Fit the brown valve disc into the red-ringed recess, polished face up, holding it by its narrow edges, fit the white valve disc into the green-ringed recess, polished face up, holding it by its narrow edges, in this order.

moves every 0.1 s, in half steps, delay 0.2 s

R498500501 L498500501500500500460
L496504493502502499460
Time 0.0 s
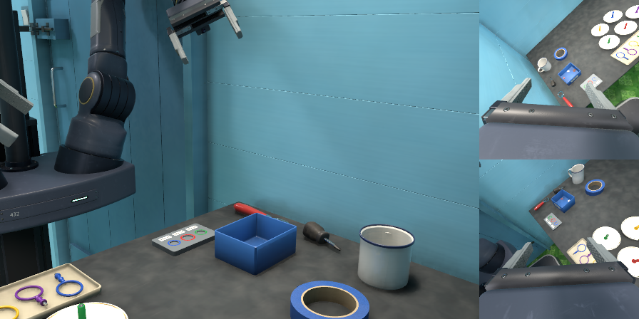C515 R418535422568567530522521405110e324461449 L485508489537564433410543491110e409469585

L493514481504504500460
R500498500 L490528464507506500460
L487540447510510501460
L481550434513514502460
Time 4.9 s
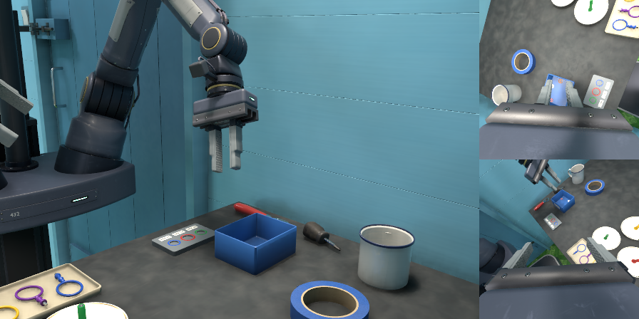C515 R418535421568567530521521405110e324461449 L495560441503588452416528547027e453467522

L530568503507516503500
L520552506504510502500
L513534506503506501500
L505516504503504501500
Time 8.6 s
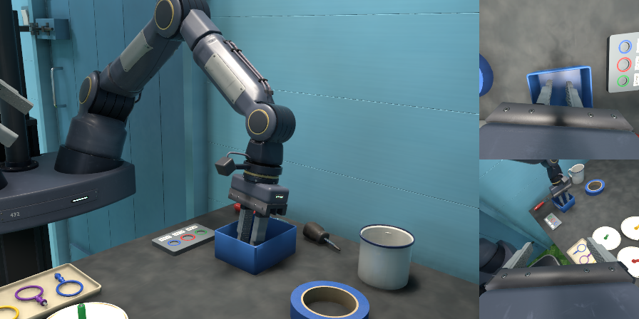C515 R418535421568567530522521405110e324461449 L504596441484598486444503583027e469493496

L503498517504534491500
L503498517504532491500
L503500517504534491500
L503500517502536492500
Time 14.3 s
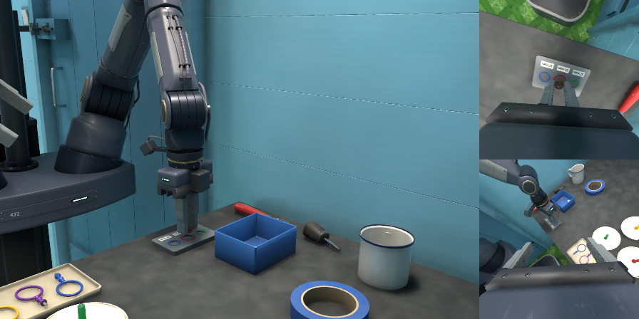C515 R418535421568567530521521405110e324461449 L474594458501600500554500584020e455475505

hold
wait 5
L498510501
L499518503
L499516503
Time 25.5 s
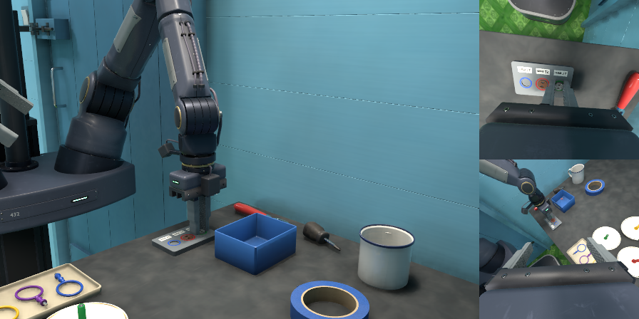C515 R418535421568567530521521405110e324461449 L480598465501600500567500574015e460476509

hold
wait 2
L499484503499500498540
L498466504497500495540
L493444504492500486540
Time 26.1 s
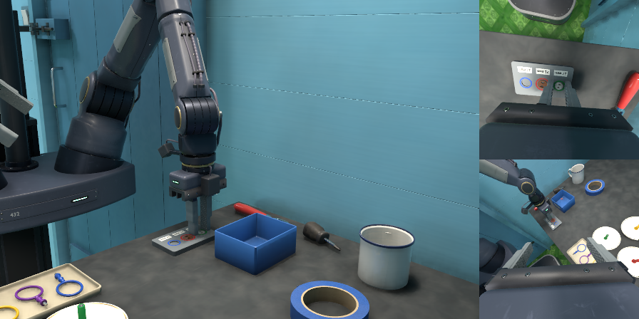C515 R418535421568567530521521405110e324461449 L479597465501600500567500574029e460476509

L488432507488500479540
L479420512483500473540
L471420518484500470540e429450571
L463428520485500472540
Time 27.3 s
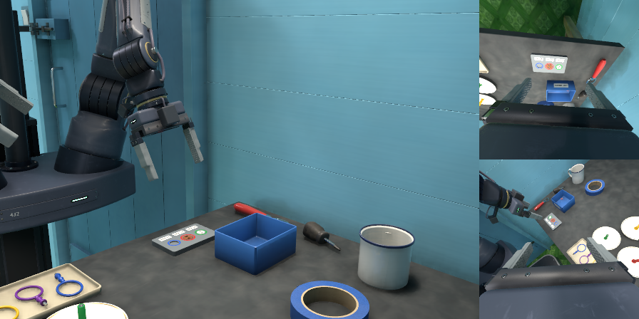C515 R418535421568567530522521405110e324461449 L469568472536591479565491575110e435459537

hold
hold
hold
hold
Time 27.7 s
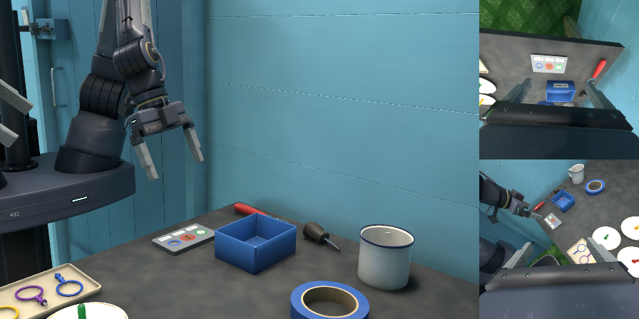C515 R418535421568567530522521405110e324461449 L469568472536591480565491575110e435459538

hold
hold
hold
hold
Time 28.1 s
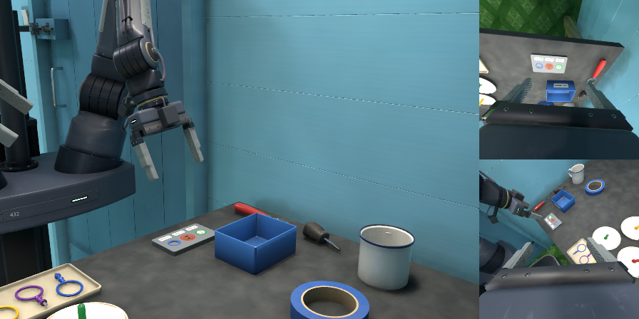C515 R418535421568567530522521405110e324461449 L469568472536591480565491575110e435459538

done
